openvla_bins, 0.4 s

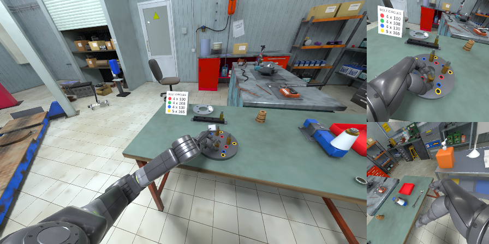R 519 98 -51, 2 -4 100, 99 12 -2, 96, tips 15 -12 123, 21 106 124, 4 106 125, -13 107 122, -28 104 102. L 146 110 555, 74 48 47, 15 57 -81, 14, tips 15 -32 124, 24 -61 126, 6 -60 125, -10 -43 56, -22 -41 51. Base. Head 29 29. Camera 465, -6 -81 -58

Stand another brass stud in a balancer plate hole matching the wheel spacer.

128 128 128 128 128 128 255 128 128 128 128 128 128 128 128 128 128 128 128 128 128 128 128 130 130 128 128 128 1 128 128 128 128 128 128 128 128 128 128 128 128 128 128 128 128 128 128 128 128
